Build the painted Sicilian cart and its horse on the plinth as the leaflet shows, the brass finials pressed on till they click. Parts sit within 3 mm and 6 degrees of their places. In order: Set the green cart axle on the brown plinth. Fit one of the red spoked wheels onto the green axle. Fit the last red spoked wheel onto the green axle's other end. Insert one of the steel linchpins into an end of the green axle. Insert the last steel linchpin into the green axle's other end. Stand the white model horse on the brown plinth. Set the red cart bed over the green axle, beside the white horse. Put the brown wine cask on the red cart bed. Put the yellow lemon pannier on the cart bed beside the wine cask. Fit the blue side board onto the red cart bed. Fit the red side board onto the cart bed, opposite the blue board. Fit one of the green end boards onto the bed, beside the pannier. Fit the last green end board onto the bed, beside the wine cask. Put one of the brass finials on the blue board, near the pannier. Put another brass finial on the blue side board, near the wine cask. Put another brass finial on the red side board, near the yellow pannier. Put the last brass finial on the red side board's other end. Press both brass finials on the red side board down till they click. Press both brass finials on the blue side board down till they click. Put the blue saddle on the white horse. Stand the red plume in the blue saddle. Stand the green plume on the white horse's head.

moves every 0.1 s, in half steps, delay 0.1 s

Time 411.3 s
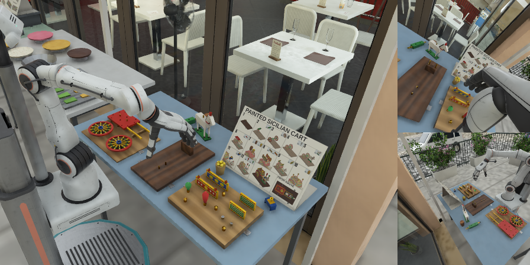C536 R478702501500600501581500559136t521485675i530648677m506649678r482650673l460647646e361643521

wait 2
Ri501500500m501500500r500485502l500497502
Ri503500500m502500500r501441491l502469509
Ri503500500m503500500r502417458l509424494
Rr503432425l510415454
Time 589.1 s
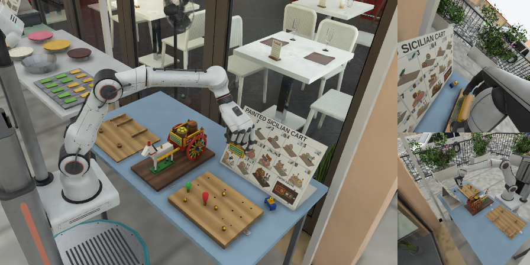C536 R547719529497600497570500429048t521518677i522612677m509564589r486561580l469559572e422651523

R467498594499498504500
R465500594
R463502595501500504500
R458504589
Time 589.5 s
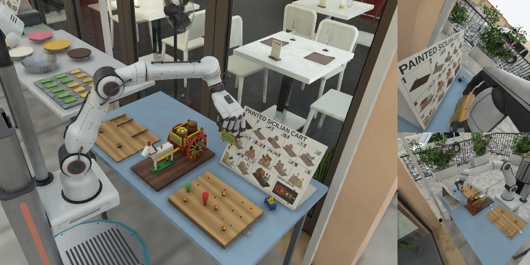C536 R539719551495600496570501429048t521518677i522612677m509564589r486561580l469559572e421652529

R451506587
R441512579499500504500
R434518572
R428522566
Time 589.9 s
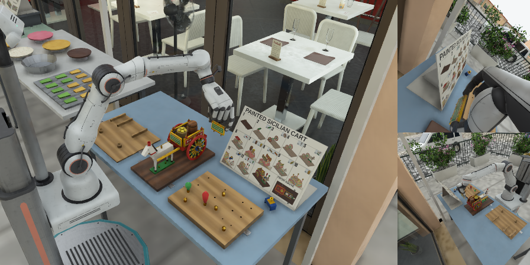C536 R528721570494600496570501429048t521518677i522612677m509564589r486561580l469559572e419652536

R424524560
R429522551501500503500
R441518541501500504500
R462512525
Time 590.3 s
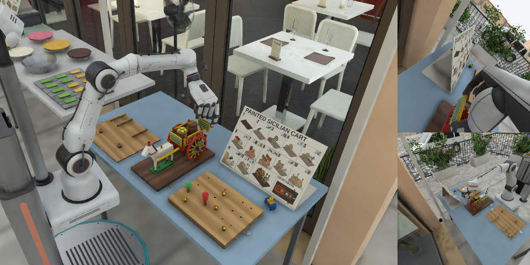C536 R513726583493600495570501429048t521518677i522612677m509564589r486561580l469559572e413650538

R482504509
hold
hold
hold
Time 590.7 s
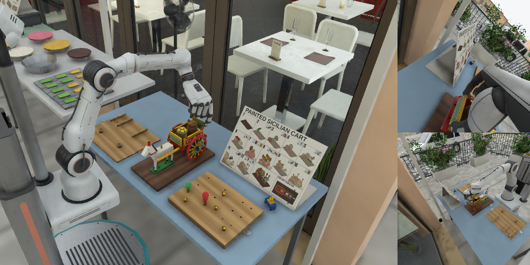C536 R508728587492600495570502429048t521518677i522612677m509564589r486561580l469559572e411650539

hold
hold
R499498496
hold
hold
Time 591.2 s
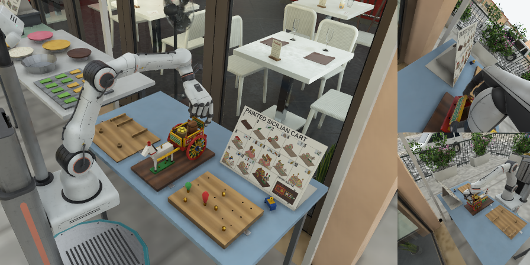C536 R508728587492600495570502429048t521518677i522612677m509564589r486561580l469559572e411650539

hold
R501502496
R501504496500502500500
R501508496
R499508497
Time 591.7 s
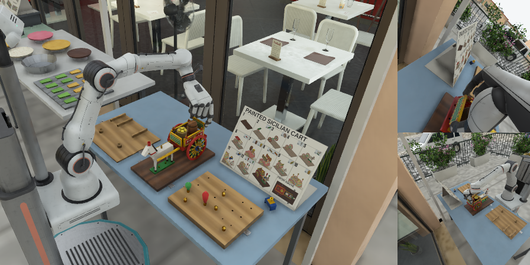C536 R508728586492600495570503428048t521518677i522612677m509564589r486561580l469559572e411650539

R497508497
R499508497
R499512497
R499514497
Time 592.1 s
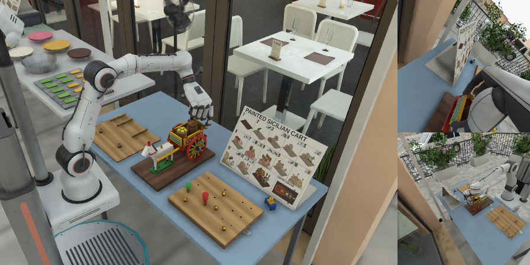C536 R508731586492600495569502428048t521518677i522612677m509564589r486561580l469559572e412650539

R498508499
R498502499
hold
hold
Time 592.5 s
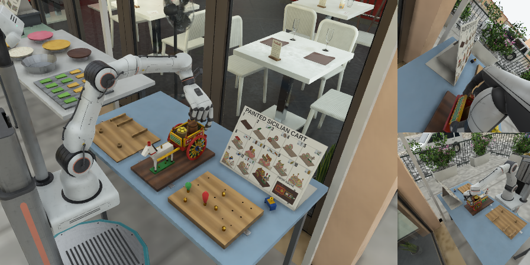C536 R508733586492600495569502428048t521518677i522612677m509564589r486561580l469559572e412651540

R499498497t501511499i500490499
Rt500504500i500497500
Rt500499500i500500501
Rt500499500i501501501
Rt500498500i501501501
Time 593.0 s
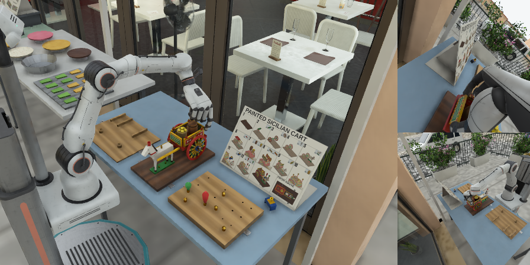C536 R508733586492600495569502428051t521517677i521614678m509564589r486561580l469559572e412650540

Rt500498500i500502501
Rt500495500i500506500m500499503r500499502l500499502
Ri500506500m500499508r500498506
Ri500504500m500499508r500498505l501497507
Rm500500509r500498509l501499504
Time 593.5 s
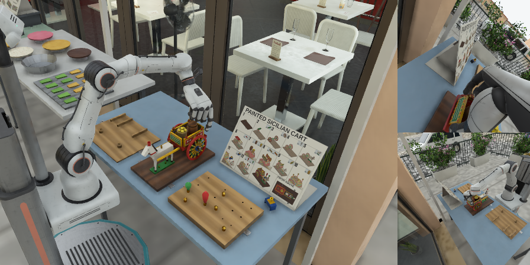C536 R508733586492600495569502428057t521512677i522620678m509563593r486559582l469558574e412650540

R499496497m500499508l501499503
R499480497m500499506r500499506l500500502
R500462494t500503500i500498500m500499504r500500504l501499506
R505448479500504500500t500508500i500492500
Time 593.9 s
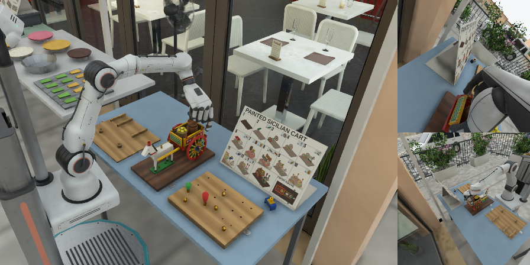C536 R508731586492600495569502428058t521511677i522621678m509562604r486557591l469556579e412650539

R511442455500508500500t501511495i500489493
R518448430501512498500t500511489i500488487
R523456415501516498500t501510484i502489480
R527468406501518498500t500504490i502490485
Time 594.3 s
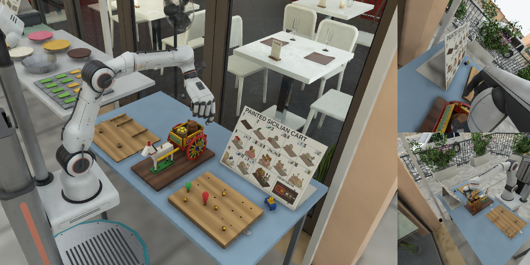C536 R510720577492600496565502424039t522524672i522608671m509561605r486557594l470556584e410648535

R528478402499520497500t501504490i502490493
R526488401499520497500t501509493i501490499
R526496401499520497500t502512494i501495500
R527498399499520496500t501510498i500496500
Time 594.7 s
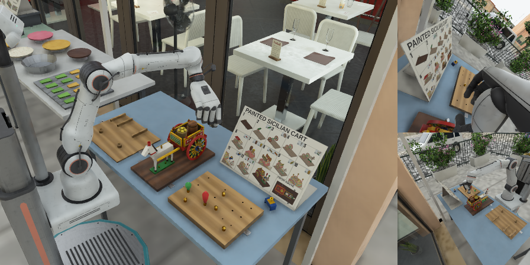C536 R517715557493600498554502416024t523532657i524594657m509561605r486557594l470556584e410647529

R526500401499520496500
R525506403499522497500t499495500
R525516403497522497500t500497499i501496498m500500498r500500498l500500499
R526530407497520497500t501502500i500500499m500501500r500500499l500500501
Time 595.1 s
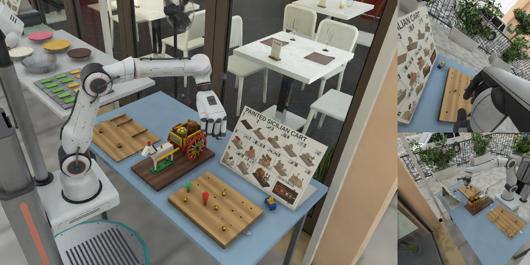C536 R523716535495600500540502408014t524540655i524591657m509561605r486557594l470556584e412647524

R523544415499520496500t501504499i500498499l501500500
R520562424499518496500t501503500i500502501r500500501l500500501
R517572434497516497500t500502500i500499500l500500499
R513580445497514497500i500501501l500500501
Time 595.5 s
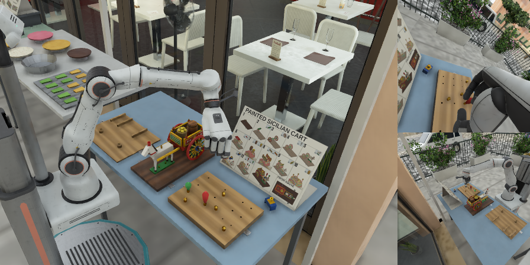C536 R529725517497600501526502403013t524541654i525589656m509562605r486557593l470556584e417648520

R512588453499512496500l501500500
R510590459499512496500
R509588461499510497500
R507576467499508497500
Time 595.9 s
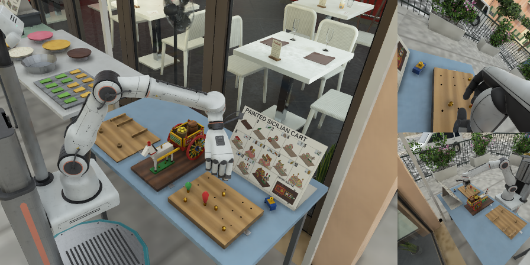C536 R532744505499600501516501401012t524543654i525590657m509562605r486557594l470556585e424651519

R505558474499508497500
R503530486
hold
hold
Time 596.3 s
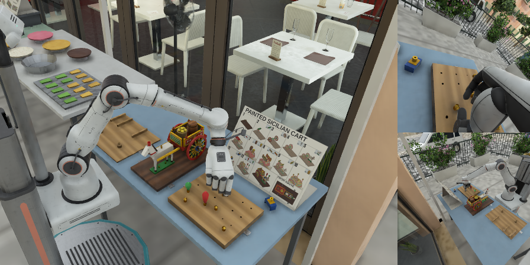C536 R534757500499600501511501401012t524543654i525590657m509562605r486557594l470556585e430655518

hold
hold
hold
R497498501
hold
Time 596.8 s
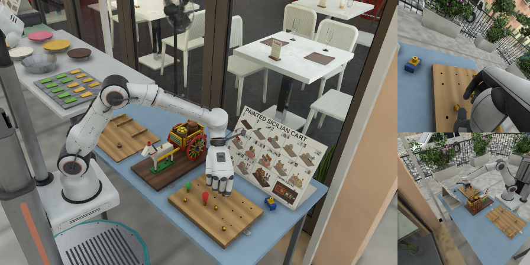C536 R534757500500600500511500401012t524543654i525590657m509562605r486557594l470556585e429655518

R497498501
hold
hold
R498518499
R498538499
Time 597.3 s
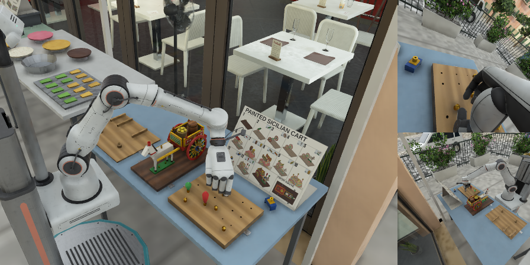C536 R534757500500600500511500401012t524543654i525590657m509562605r486557594l470556585e429655518

R497544497502500501500
R498532499
R498516499
hold
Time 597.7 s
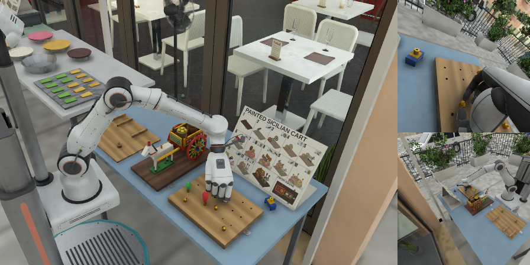C536 R533766500499600501511501401012t524543654i525590657m509562605r486557594l470556585e432657518

hold
R498498499t500502501i500497500
Rt500505501i500495500
Rt500504500i501495500
Rt500504500i501494500
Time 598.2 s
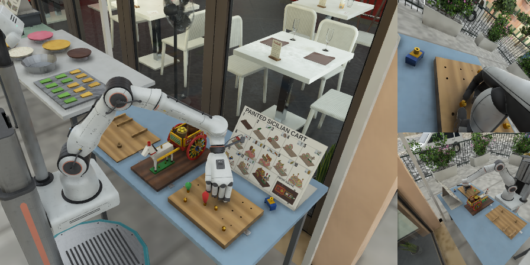C536 R533766500500600501511501401009t524545655i525588657m509562605r486557594l470556585e432657518

Ri501494500
Rt500503500i500494500
Rt500500499i500498499
Rt500503497i500496497m500500498r500500497l500500498
